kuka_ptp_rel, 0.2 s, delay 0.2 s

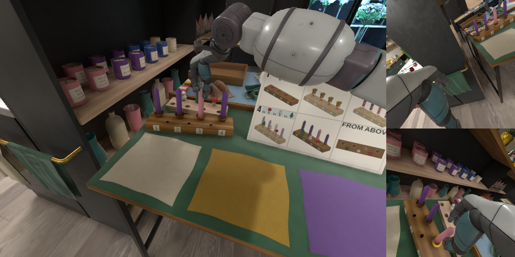R joints 127 30 -78 90 71 -69 32, 867 19 172, 2 0 -100, 86 51 1, 44, tips 22 26 153, 30 90 155, 5 91 154. L joints -2 55 75 129 82 -94 5, 409 599 154, 0 0 -100, -100 0 0, 119, tips 21 13 152, 30 -130 154, 6 -130 154. Torso joints 283. Base. Head 4 37. Camera 264 6 446, 80 6 -60, 7 -100 0

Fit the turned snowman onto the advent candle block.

R: PTP_REL {A1 0.76, A2 -2.65, A3 0.30, A4 -4.73, A5 0.49, A6 -0.53, A7 -3.06}
R: GRIP(44.8)
L: PTP_REL {A1 0.00, A2 0.00, A3 -0.03, A4 -0.05, A5 -0.01, A6 0.03, A7 -0.04}
